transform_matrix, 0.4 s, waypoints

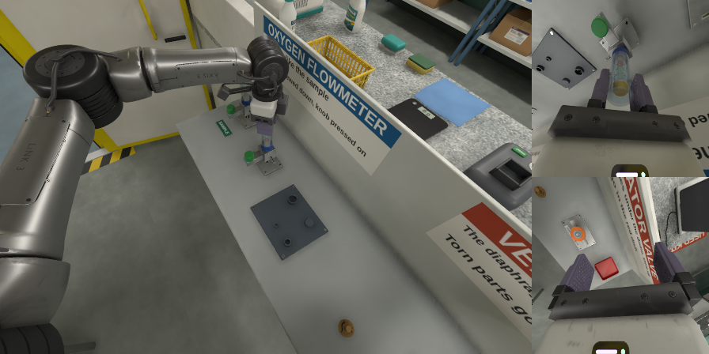R 290 -402 367, 46 6 -88, 71 -63 33, 94. L 598 250 171, 0 -1 -100, 97 25 0, 33. Base. Head 30 59. Camera 219 34 632, 44 26 -86, 50 -87 0
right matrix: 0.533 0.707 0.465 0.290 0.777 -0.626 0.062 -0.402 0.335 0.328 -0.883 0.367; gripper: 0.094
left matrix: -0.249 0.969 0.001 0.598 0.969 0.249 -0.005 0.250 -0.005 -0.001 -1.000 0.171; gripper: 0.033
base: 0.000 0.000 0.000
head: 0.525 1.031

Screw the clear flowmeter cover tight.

left matrix: 0.323 0.946 -0.002 0.598 0.946 -0.323 -0.004 0.250 -0.005 0.000 -1.000 0.171; gripper: 0.025
